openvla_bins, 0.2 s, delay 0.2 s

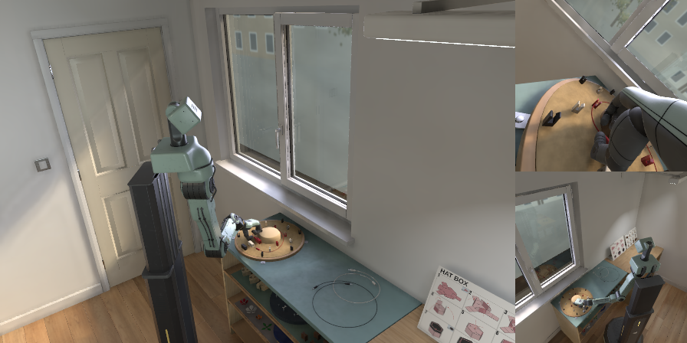R -20 394 2418, 28 82 50, 62 -55 56, 6, tips 22 38 129, 24 74 131, 8 53 92, -13 48 80. Base. Camera 1381, -6 -91 -41

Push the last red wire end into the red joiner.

132 128 110 127 131 135 18 128 128 128 128 128 128 128 128 128 128 128 128 128 128 128
